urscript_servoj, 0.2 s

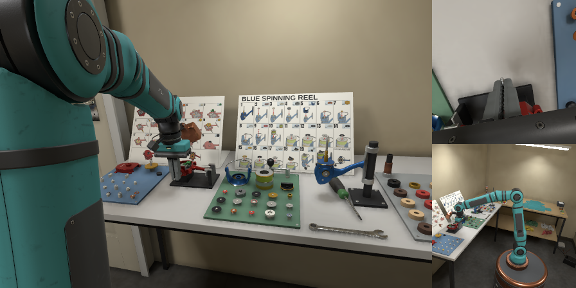R joints -16 8 106 0 68 14, 678 178 53, -2 -1 -100, -3 100 0, 3. Base. Camera -18 -216 430, 89 31 -33, 31 -95 -7
servoj([-0.2805, 0.1342, 1.8450, 0.0004, 1.1817, 0.2463])
rq_move(247)
set_base([0.000, 0.000, 0.0000])

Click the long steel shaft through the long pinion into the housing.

servoj([-0.2816, 0.1289, 1.8525, -0.0025, 1.1588, 0.2486])
rq_move(224)
